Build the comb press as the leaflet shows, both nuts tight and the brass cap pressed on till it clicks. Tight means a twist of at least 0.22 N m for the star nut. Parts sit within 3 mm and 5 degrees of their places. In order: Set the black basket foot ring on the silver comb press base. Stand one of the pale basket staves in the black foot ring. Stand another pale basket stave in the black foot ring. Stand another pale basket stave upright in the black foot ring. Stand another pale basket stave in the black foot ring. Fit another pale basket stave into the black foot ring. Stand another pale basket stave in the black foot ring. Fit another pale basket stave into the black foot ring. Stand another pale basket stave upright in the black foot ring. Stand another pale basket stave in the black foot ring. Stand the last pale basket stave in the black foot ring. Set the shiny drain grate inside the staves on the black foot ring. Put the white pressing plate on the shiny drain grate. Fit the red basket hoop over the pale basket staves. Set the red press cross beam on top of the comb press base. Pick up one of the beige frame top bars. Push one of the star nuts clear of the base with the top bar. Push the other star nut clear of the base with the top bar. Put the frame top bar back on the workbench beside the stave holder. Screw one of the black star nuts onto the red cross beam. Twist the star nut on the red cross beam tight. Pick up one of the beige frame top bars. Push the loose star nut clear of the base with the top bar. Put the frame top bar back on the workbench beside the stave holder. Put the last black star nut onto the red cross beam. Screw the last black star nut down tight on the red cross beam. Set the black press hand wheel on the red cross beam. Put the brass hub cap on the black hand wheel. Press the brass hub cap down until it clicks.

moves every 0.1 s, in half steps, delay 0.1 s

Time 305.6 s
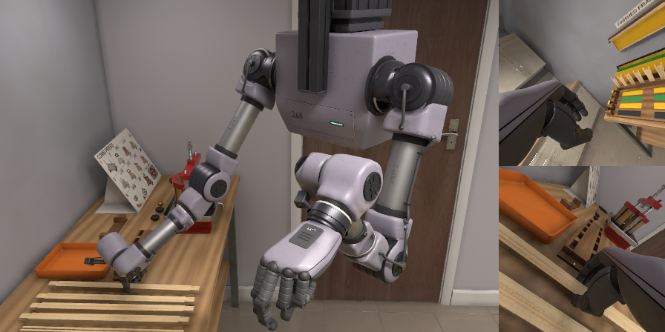C521 R404695516500600500506500600021t515527624i522564625m505563625r488543556l472541550e471610516 L509597365483596476572529563022t515472624i522434626m505435625r489460566l473463560e567619433

Rt500500499i500501500m500501500
Rt500498500i500503500m500503500
R500498500t500495500i501507500m500507500r500499503l500499502
R500492500i501505500m500505500r500499505l501498505
R500484500t500498500m500503500r500499505l501498506
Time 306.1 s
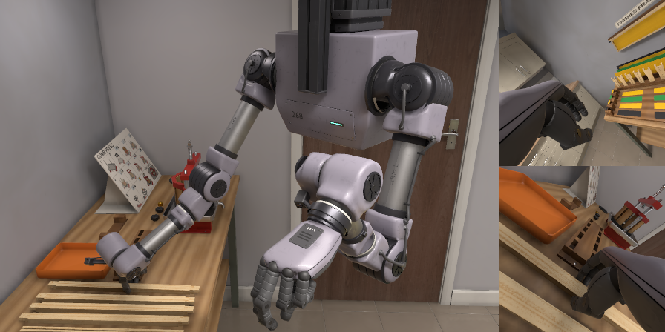C521 R405695516500600500506500600028t515524624i522568626m505568625r488543556l472540551e471610516 L509597365483595476572529563022t515472624i522434626m505435625r489460566l473463560e567619433

R502474501r500499505l500498506
R500466500r500499505
R500470500r500499504
R500478500l500500501
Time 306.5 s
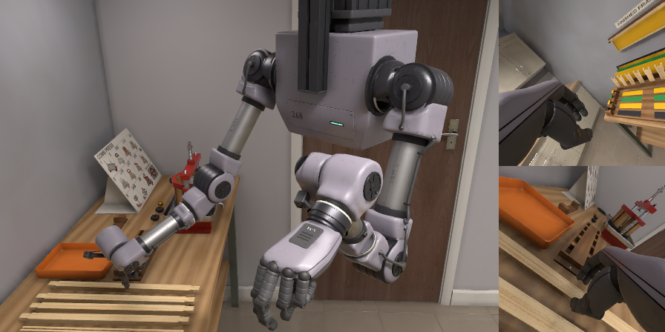C521 R405689516500600500506500600033t515522624i523571626m505571625r489541564l473537558e474612519 L509597365483596476572529563022t515472624i522434626m505435625r489460566l473463560e567619433

R502488501l500500501
R500496500
hold
hold
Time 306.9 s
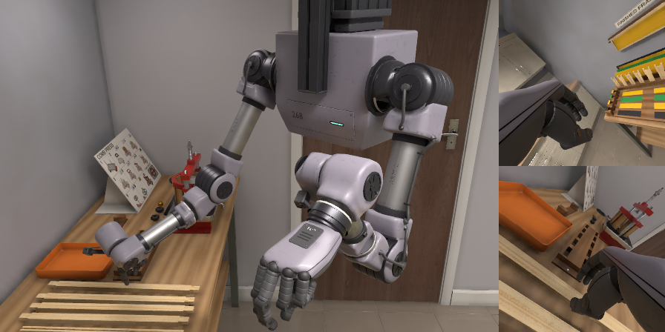C521 R405687516500600500506500600033t515522624i523571626m505571625r489540565l473537559e475613521 L510597365483596476572529563022t515472624i522434626m505435625r489460566l473463560e567619433

hold
Rt500497501i500505501m500496498
Rt500486502i502516502m500483486
Rt500477502i502525501m500476470
Rt500474499i502524499m500479457
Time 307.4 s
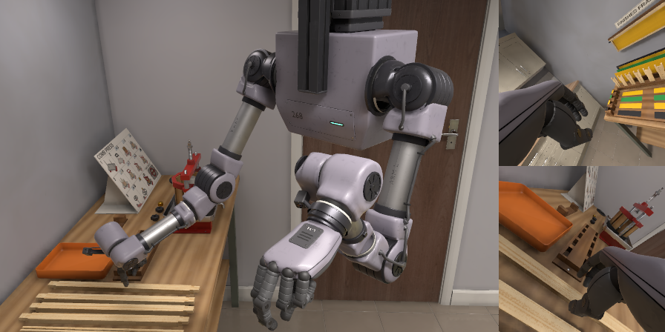C521 R405687516500600500506500600038t515518625i523577627m505564621r489540565l473537559e475613520 L509597365483595476572529563022t515472624i522434626m505435625r489460566l473463560e567619433

Rt501479497i502518497
hold
Rt500494498m500499494
Rm500501496
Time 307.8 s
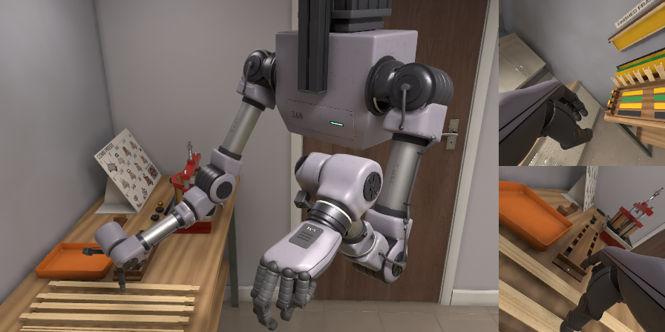C521 R405687516500600500506500600069t515489624i526604625m505543578r489540565l473537559e475613520 L509597365483595476572529563022t515472624i522434626m505435625r489460566l473463560e567619433

R500498500t500505501i500498501
R500486500t500509501i500495501
R498468499500498503500t500511501i499492501
R498440499502496507500t500511500i499491500
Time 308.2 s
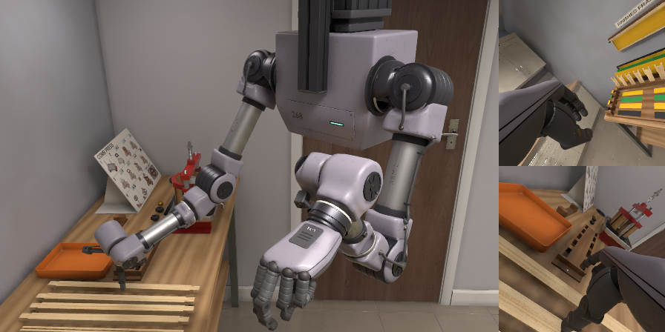C521 R405685516500600500506500600062t515495624i525600626m505544575r489540566l473537559e475613521 L509597365483595476572529563022t515472624i522434626m505435625r489460566l473463560e567619433

R501420498502494507500t500510500i499490500
R501412498501492508500t500511500i499490500
R502412501498492509500i499490500
R502432504498494506500t500507500i499489500
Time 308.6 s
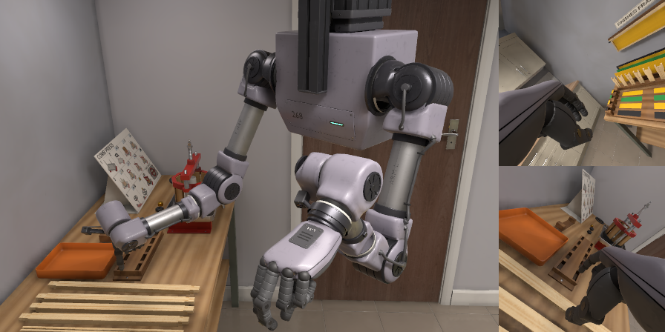C521 R404668515493600501501499600042t515508624i524587626m505544575r489540566l473537559e480616525 L509597365483596476572529563022t515472624i522434626m505435625r489460566l473463560e567619433

R500452503498496506500t500503500i500499500
R502478501t500514499i499490499m500500498r500500499l500500499
Rt499500500i500498500m500500499r500500501l500500501
Rt500501500i500496500l500500501
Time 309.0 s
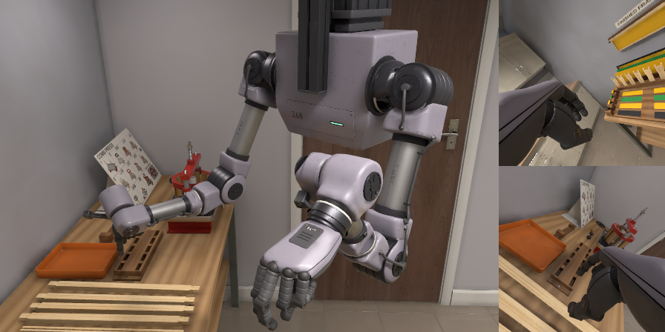C521 R405659516490600499499501600028t515518624i523578626m505544574r489540565l473537559e482618528 L510597365483596476572529563022t515472624i522434626m505435625r489460566l473463560e567619433

R498500499t500495500i500502500m500500501
Rt500498500 B499500500
Rl500500499 B497496500
B492490500
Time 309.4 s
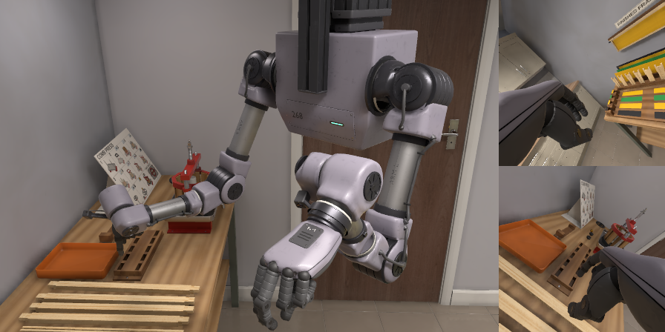C521 R405659516490600499499501600031t515515624i523578626m505544574r489540566l473537560e482618528 L510597365483595476572529563022t515472624i522434626m505435625r489460566l473463560e567619433

B486483500
B480475500
B474468500
B469462500
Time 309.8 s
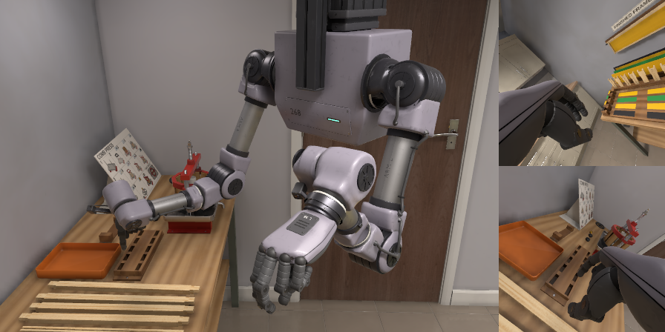C521 R405659524490600499499501600032t515514624i523578626m505544574r489540566l473537559e481618537 L509597373483595476572529563022t515472624i522434626m505435625r489460566l473463560e566619441

B465457500
B462452500
B459449499
B457447500
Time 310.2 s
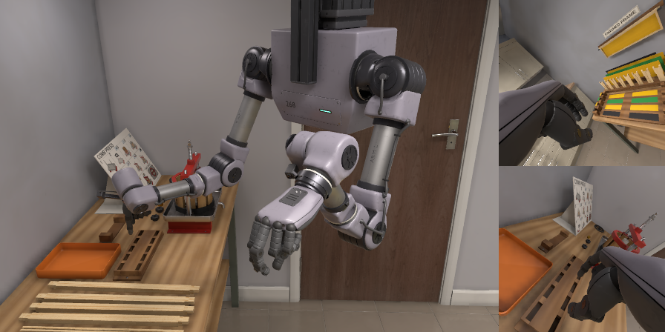C521 R403659550490600499499501600032t515514624i523578626m505544574r489540566l473537559e480618559 L508597399483596476572529563022t515472624i522434626m505435625r489460566l473463560e565619464

B456445500
B455444500
B455445500
B456447500
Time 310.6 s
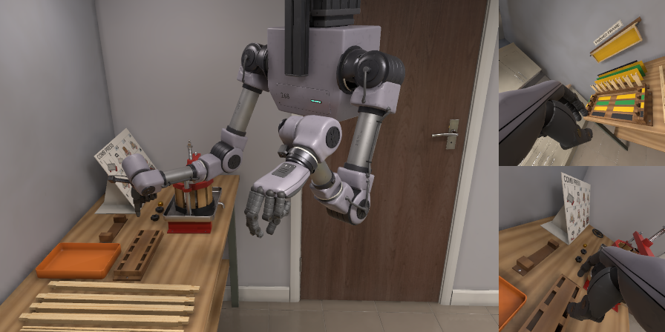C521 R402659577490600499499501600032t515514624i523578626m505544574r489540566l473537559e479618589 L507597426483596476572529563022t515472624i522434626m505435625r489460566l473463560e564619494

B458448500
B462453499
B465456500
B469461500
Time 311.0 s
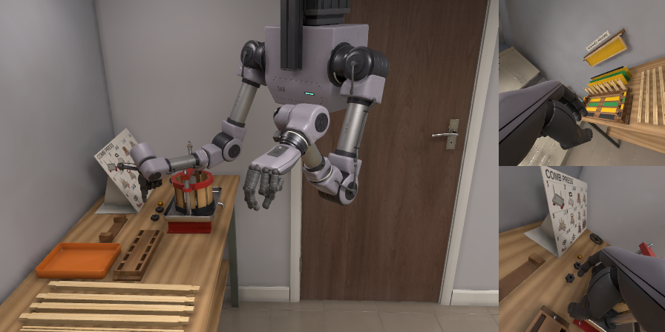C521 R401659605490600499499501600032t515514624i523578626m505544574r489540566l473537559e478618617 L506597454483595476572529563022t515472624i522434626m505435625r489460566l473463560e563619522

B473467500
B479474500
B484480500
B490488500
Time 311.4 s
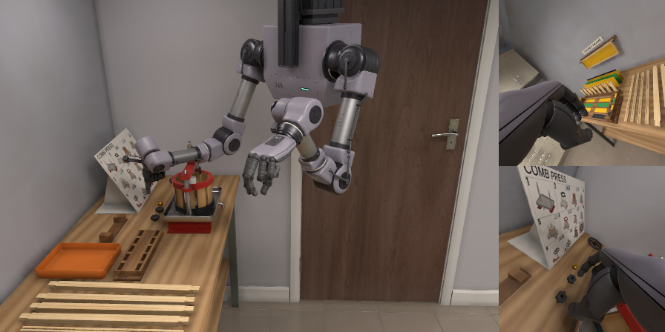C521 R400659623490600499499501600032t515514624i523578626m505544574r489540566l473537559e477618636 L505597472483595476572529563022t515472624i522434626m505435625r489460566l473463560e562619540

hold
hold
hold
hold
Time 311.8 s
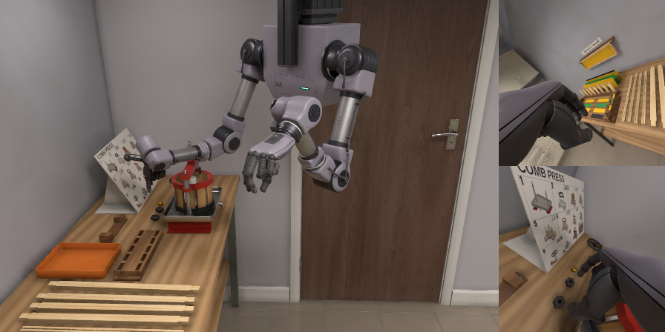C521 R400659627490600499499501600032t515514624i523578626m505544574r489540566l473537559e477618640 L505597476483595476572529563022t515472624i522434626m505435625r489460566l473463560e562619544

hold
hold
R503496500498492499500
R506492499496482499500
R510486500491470498500
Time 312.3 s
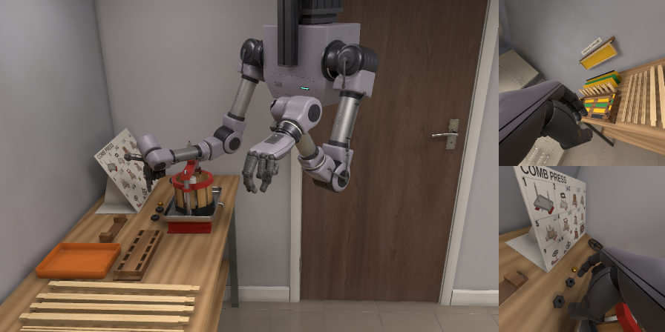C521 R400659627491600499497501600032t515514624i523578626m505544574r489540566l473537559e478618640 L505597476482595476572529563022t515472624i522434626m505435625r489460566l473463560e562619544

R513480500490460497500
R513472500489454494500
R512468501489450494500
R510466503489448494500
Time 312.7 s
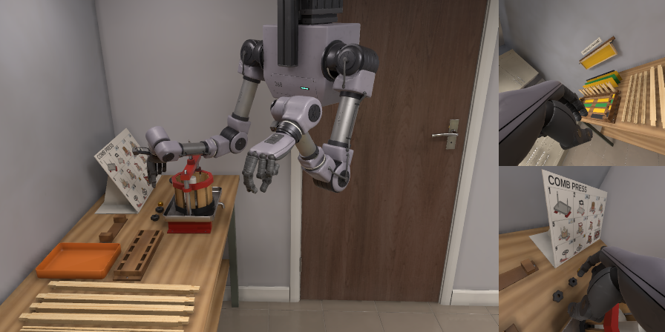C521 R403655626494599490471508595032t515514624i523578626m505544574r489540566l473537559e483620647 L505597476483596476572529563022t515472624i522434626m505435625r489460566l473463560e562619544

R509468502492448494500
R506472499492450494500
R505474496493450492500
R505478496494448491500
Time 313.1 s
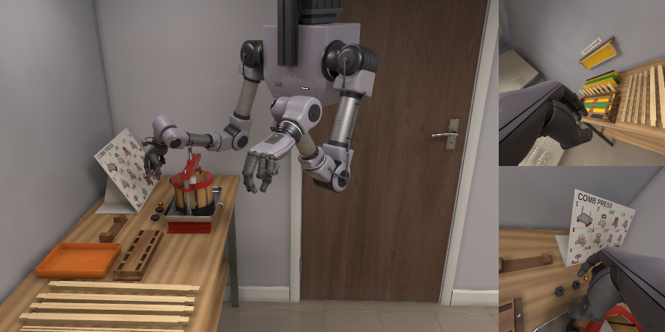C521 R405648626505598482435517574032t515514624i523578626m505544574r489540566l473537559e485620658 L505597476482596476572529563022t515472624i522434626m505435625r489460566l473463560e562619544

R503480492496448492500
R502486491497448490500
R500490490497450490500
R499496492499448492500
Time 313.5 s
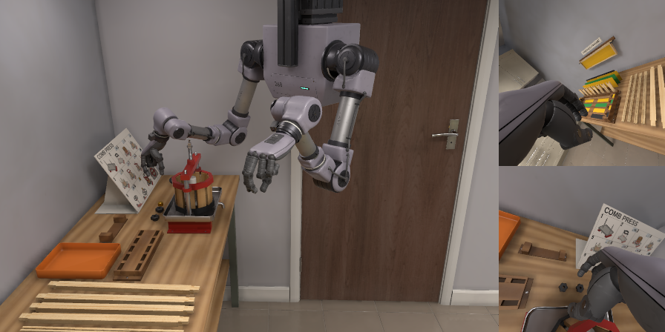C521 R406644625516597484415522548032t515514624i523578626m505544574r489540566l473537559e482618667 L505597476483596476572529563022t515472624i522434626m505435625r489460566l473463560e562619544

R498502493499448492500
R496506492499450492500
R492508491499448492500
R490514493499448492500
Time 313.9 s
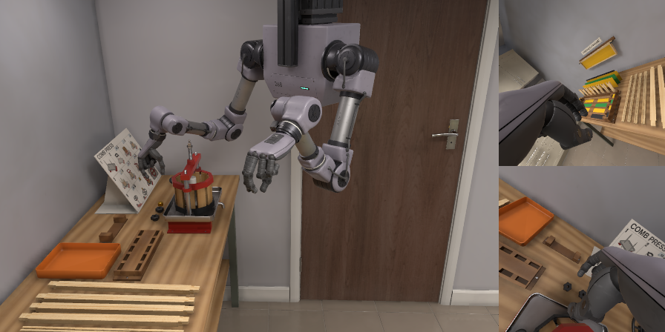C521 R406644623527596492405528514032t515514624i523578626m505544574r489540566l473537559e478615674 L505597476482596476572529563022t515472624i522434626m505435625r489460566l473463560e562619544

R488520496499448494500
R488524499499448494500
R487526500496450495500
R484528501495450496500
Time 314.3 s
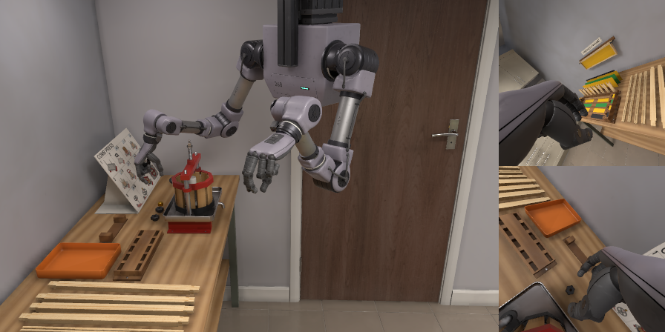C521 R404648623533594504409533477032t515514624i523578626m505544574r489540566l473537559e474612677 L505597476483596476572529563022t515472624i522434626m505435625r489460566l473463560e562619544

R485532504495450496500
R485536504492448497500
R485538506491450498500
R488540509490448500500
